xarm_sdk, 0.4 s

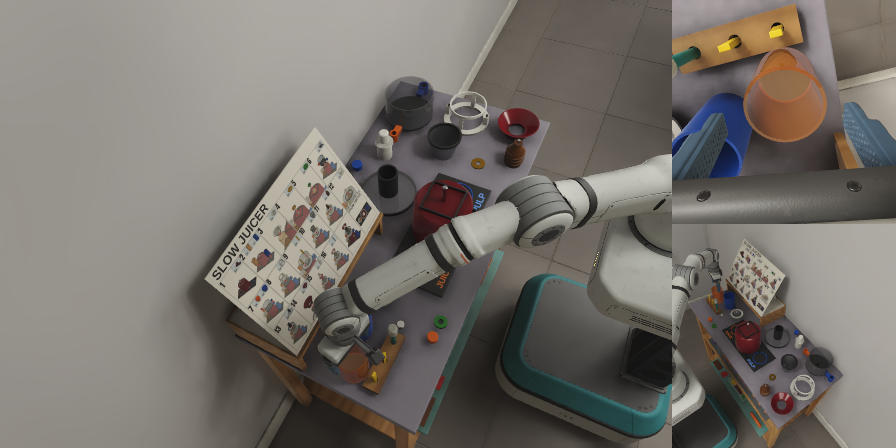R 585 519 134, 0 0 -100, 20 98 0, 92. Camera 349 774 1177, 33 -43 -84, -89 -45 -12
arm.set_servo_cartesian([584.9, 518.6, 133.6, -179.8, -0.2, 168.4])
arm.set_gripper_position(711)

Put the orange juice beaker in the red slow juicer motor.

arm.set_servo_cartesian([586.5, 521.3, 130.3, -180.1, -0.1, 168.3])
